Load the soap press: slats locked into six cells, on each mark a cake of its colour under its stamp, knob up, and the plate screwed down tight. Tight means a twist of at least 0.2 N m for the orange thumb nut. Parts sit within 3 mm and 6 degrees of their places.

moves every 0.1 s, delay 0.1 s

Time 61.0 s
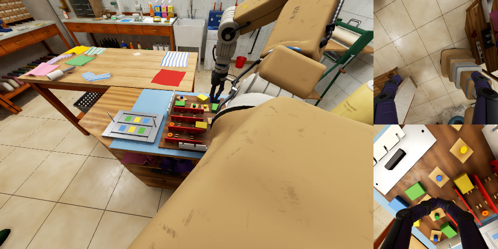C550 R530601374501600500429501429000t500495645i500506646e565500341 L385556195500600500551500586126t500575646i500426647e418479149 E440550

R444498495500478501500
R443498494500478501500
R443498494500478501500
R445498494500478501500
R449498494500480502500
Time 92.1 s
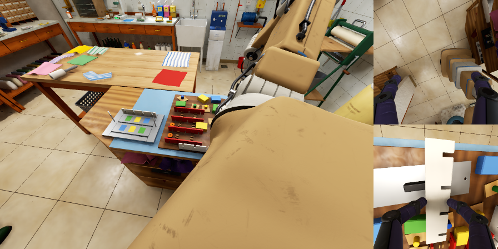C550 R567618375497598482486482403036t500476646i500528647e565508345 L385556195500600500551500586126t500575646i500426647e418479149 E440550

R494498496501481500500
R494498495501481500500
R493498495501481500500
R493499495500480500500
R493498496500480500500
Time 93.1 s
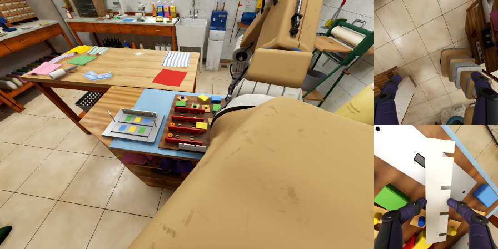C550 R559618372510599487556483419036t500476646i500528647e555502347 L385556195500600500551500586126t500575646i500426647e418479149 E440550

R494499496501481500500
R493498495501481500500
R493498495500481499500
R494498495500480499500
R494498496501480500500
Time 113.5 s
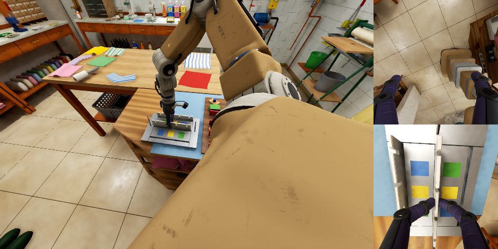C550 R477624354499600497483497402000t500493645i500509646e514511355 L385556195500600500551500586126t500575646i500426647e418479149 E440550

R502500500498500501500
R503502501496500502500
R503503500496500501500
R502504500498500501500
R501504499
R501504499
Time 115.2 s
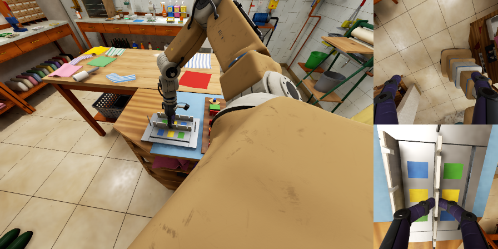C550 R477627354497600492483492402000t500493645i500509646e516514356 L385556195500600500551500586126t500575646i500426647e418479149 E440550

Rt500498500i500502500
Rt500496500i500504500
Rt500493500i500506500
Rt500492500i500507500
Ri500504501
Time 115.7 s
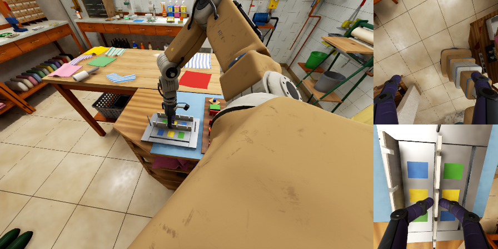C550 R477627354497600492483492402011t500487645i500514646e516515356 L385556195500600500551500586126t500575646i500426647e418479149 E440550

hold
R500496499t500499501
R501491500
R502483500
R505471500
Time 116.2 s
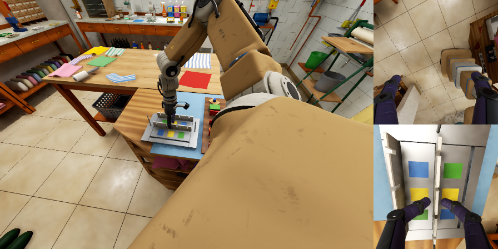C550 R477625354497600492483492402018t500482646i500517647e516514356 L385556195500600500551500586126t500575646i500426647e418479149 E440550

R510462501
R519459504500499499500
R529465508
R542476512501498499500
R552488513501498499500
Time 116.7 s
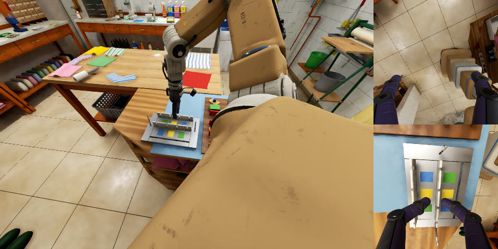C550 R486608357497600492484492402018t500482646i500517647e530504354 L385556195500600500551500586126t500575646i500426647e418479149 E440550

R556496513501497499500
R556499511501498499500
R557499509502498499500e543502486
R556499507502498499500e534493481
R557499505501498498500
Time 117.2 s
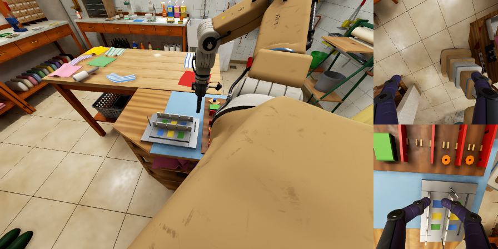C550 R514607363497600494488494401018t500482646i500517647e556506349 L385556195500600500551500586126t500575646i500426647e418479149 E440550

R557499503501498498500
R558498500501498499500
R557498495501498499500
R556498490502498499500
R556498485
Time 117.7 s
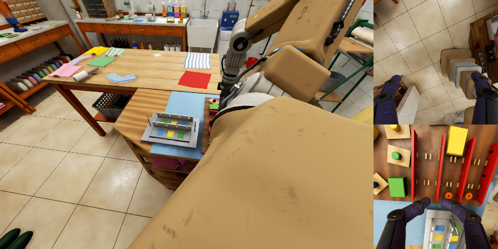C550 R543607363498600496492495400018t500482646i500517647e569499336 L385556195500600500551500586126t500575646i500426647e418479149 E440550

R555498482501498499500
R554499480501498499500
R552499478501498499500
R552498475501498499500
R550498472501498499500
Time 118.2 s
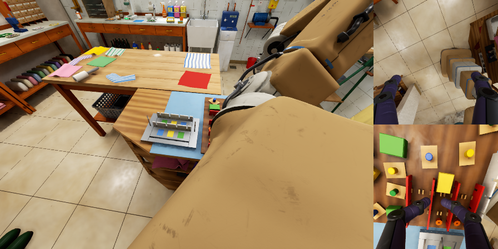C550 R570607354499600498495498400018t500482646i500517647e578493321 L385556195500600500551500586126t500575646i500426647e417479149 E440550

R548498471501498500500
R543499472501498500500e496489488
R536498476501498499500e486486502
R525498483e489490505
R515498489e496496502
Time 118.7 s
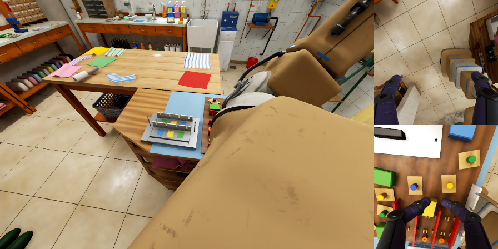C550 R592607341500600499499499400018t500482646i500517647e579489312 L384556195500600500551500586126t500575646i500426647e417479150 E440550

Re498499501
hold
R500499499
hold
B502502499
B508509494
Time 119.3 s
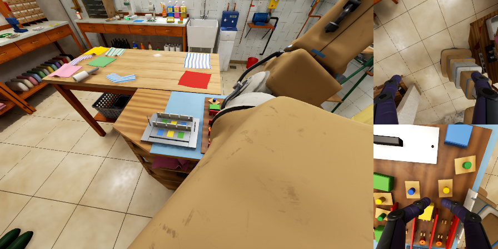C550 R595607339500600500499500400018t500482646i500517647e578488313 L384556195500600500551500586126t500575646i500426647e417479150 E440550

B517521487
B526532480
B533540474
B538545471
B538544471
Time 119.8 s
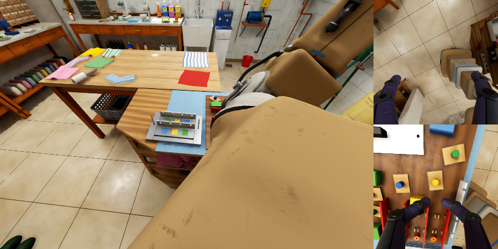C550 R594606339500600500499500400018t500482646i500517647e575488310 L384556195500600500551500586126t500575646i500426647e413480149 E440550

B535540474
B528532479
B518521486
B508510494
hold
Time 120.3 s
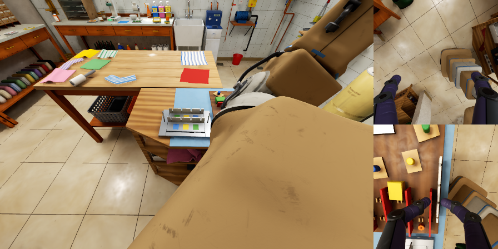C550 R595606339500600500499500400018t500482646i500517647e580488313 L385556195500600500551500586126t500575646i500426647e419479150 E440550

hold
hold
hold
hold
hold
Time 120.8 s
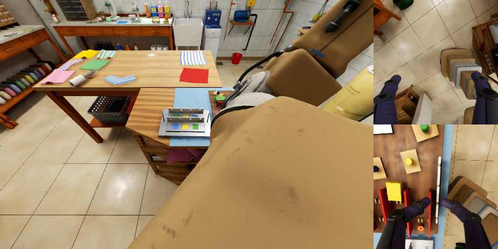C550 R594607339500600500499500400018t500482646i500517647e577488313 L384556195500600500551500586126t500575646i500426647e417479149 E440550

hold
R501500499
R501506497e500503506
R500513495e499506513
R500522493e501513521
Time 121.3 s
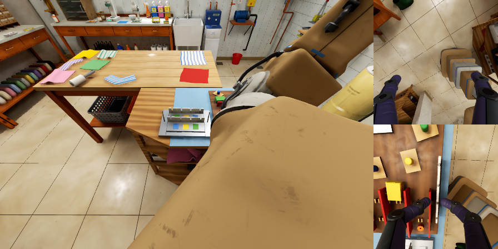C550 R594608339500600500499500400018t500482646i500517647e578489314 L384556195500600500551500586126t500575646i500426647e417479150 E440550

R501530492e506520521
R501532494501500500500e511524516
R501529496
R501521498
R500515498
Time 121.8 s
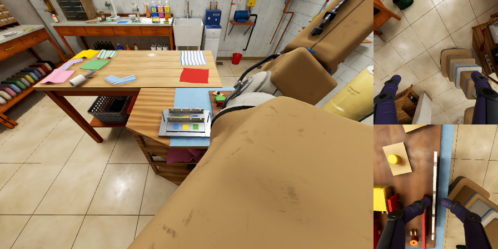C550 R595623336500600500499500400018t500482646i500517647e581499322 L384556195500600500551500586126t500575646i500426647e417479149 E440550

R500506499
R500501499
hold
hold
Rt500506500i500495500
hold
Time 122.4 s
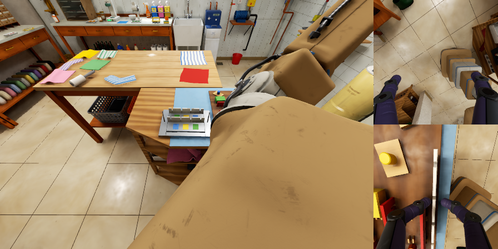C550 R595627336500600500499500400018t500482646i500517647e583502324 L384556195500600500551500586126t500575646i500426647e417479149 E440550

Rt500506500i500495500
Rt500506500i500494500
Rt500506500i500495500
Rt500506500i500494500
Rt500504498i500494497
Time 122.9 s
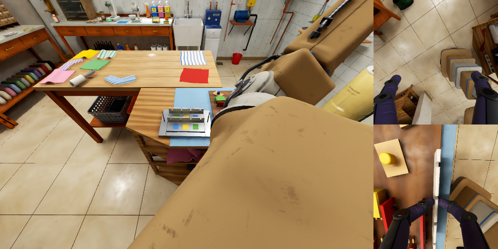C550 R595627336500600500499500400004t500491647i500511647e583502324 L384556195500600500551500586126t500575646i500426647e417479150 E440550

Rt500509495i500484492
Rt500515491i500476486
Rt500517490i500475486
R500495499t500517491
R500488499
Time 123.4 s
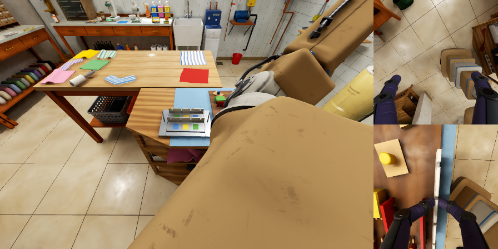C550 R595627336500600500499500400000t500492646i500509646e583502324 L384556195500600500551500586126t500575646i500426647e417479149 E440550

R500477499
R499465500i500475487
R497456503e473467495
R496452508e465466499
R491458517e468473500
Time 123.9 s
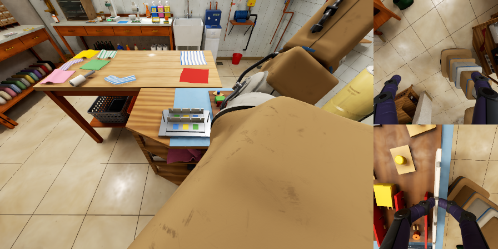C550 R594614337500600500499500400000t500493646i500509646e576491321 L384556195500600500551500586126t500575646i500426647e417479150 E440550

R484465530
R475477539
R466489541
R458497536
R452499530
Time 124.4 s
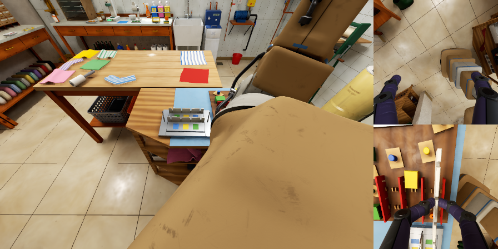C550 R584599353500600500499500400000t500493646i500509646e562483324 L384556195500600500551500586126t500575646i500426647e417479150 E440550

R448499522501501501500
R444498516
R442498511
R443499507500500500500e488501508
R443499503e500506508
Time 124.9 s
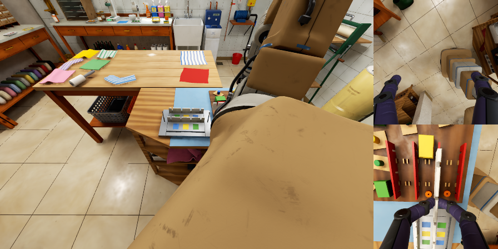C550 R556599365500600500498500400000t500493646i500509646e552482330 L385556195500600500551500586126t500575646i500426647e418479149 E440550

R442499500500500501500e506510509
R442498495e506514513
R442498489e503517517
R444498482500501501500e495515518
R448498474e487513518
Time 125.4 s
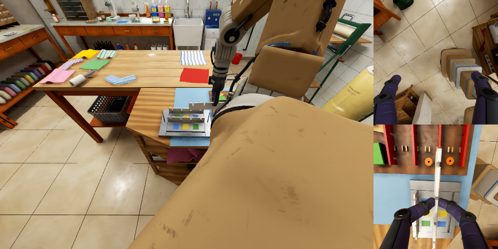C550 R524599364500600500497500400000t500493646i500509646e552488338 L385556195500600500551500586126t500575646i500426647e418479149 E440550

R452503470e480513519
R459512469e472514520
R468523473500500501500
R479530480
R488534488
